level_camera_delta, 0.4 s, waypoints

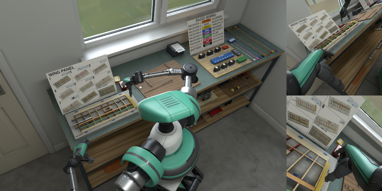R -72 1161 1072, -5 100 -6, -56 2 83, 60, tips 15 -5 125, 15 97 126, 6 44 74, -10 41 65, -22 39 59. L -278 1233 628, 23 93 27, 10 26 -96, 96, tips 15 12 123, 21 -106 124, 4 -106 125, -13 -107 122, -28 -104 102. Base. Camera 2106, 3 75 66, 100 -4 0

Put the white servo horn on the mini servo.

R536500537501500498484t500512493i500490495m499500500r500500501l500500499 L500500500 B500500500
